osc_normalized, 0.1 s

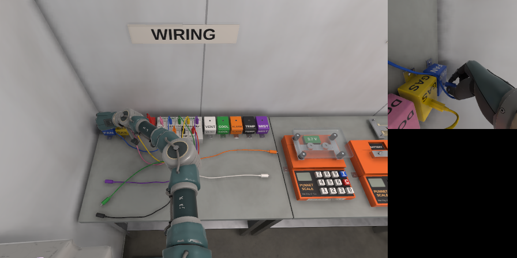R 713 197 71, 73 30 -61, -39 92 -1, 1, tips 15 36 124, 18 59 126, 7 45 62, -10 43 55, -22 42 51. Base. Camera 114 -176 910, 54 -2 -84, -2 -100 1

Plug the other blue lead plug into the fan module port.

[0.000, -0.002, -0.012, 0.017, 0.016, -0.005, 1.00, 0.003, 0.016, -0.010, 0.003, -0.018, -0.011, 0.000, 0.000, 0.000, 0.000, 0.000, 0.000, 0.000, 0.000, 0.000, 0.000, 0.000, 0.000]
